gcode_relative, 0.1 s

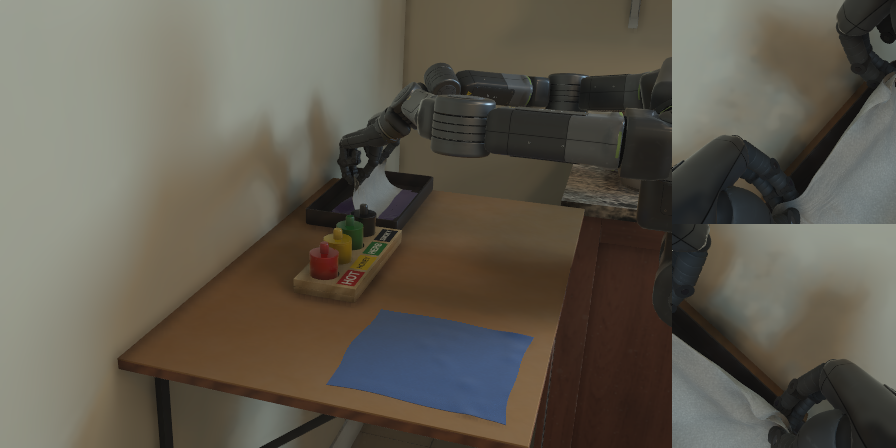R 654 -202 988, 15 1 -99, 97 20 15, 0, tips 18 45 122, 24 58 125, 7 57 125, -10 43 56, -22 42 51. L 640 -31 992, 17 1 -99, -97 20 -17, 0, tips 16 -40 123, 23 -54 125, 6 -53 124, -10 -43 56, -22 -41 51. Base. Camera 23 1507 1531, 37 -86 -36, -92 -40 1

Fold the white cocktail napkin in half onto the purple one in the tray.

T1 G91 G1 X-5.5 Y0.1 Z8.1 A-0.2 B0.4 C0.0 S0.0
T2 G91 G1 X-4.5 Y0.0 Z6.1
